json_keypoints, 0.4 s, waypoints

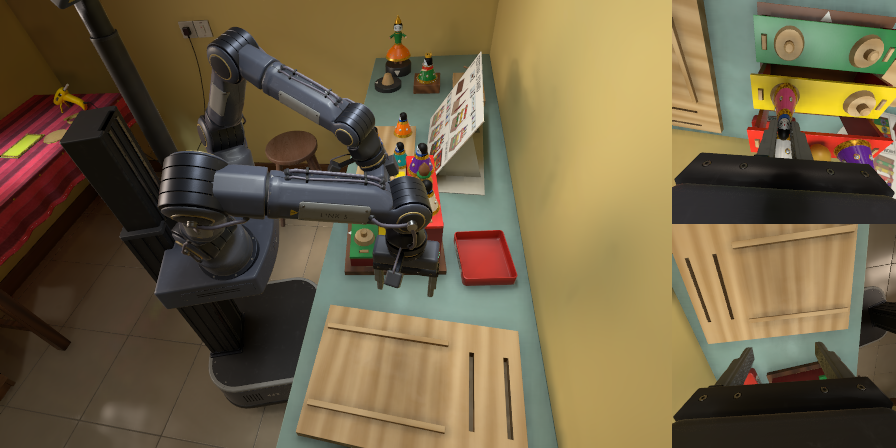R 469 -409 1022, 0 1 -100, -93 36 0, 86. L 498 -158 1018, 33 -6 -94, 19 98 0, 17. Base. Camera 361 -833 1670, -1 69 -72, 99 -11 -12
{"right": {"points": [469.1, -410.3, 1141.5, 518.7, -428.7, 1021.5, 419.7, -390.2, 1021.6]}, "left": {"points": [458.3, -150.0, 1131.3, 501.1, -139.4, 1018.2, 493.9, -176.0, 1018.2]}, "base": [0.0, 0.0, 0.000]}

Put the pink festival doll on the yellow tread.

{"right": {"points": [468.9, -410.2, 1141.6, 518.6, -428.7, 1021.6, 419.6, -390.2, 1021.7]}, "left": {"points": [457.8, -149.5, 1130.0, 502.2, -131.8, 1016.9, 492.1, -183.1, 1017.0]}}
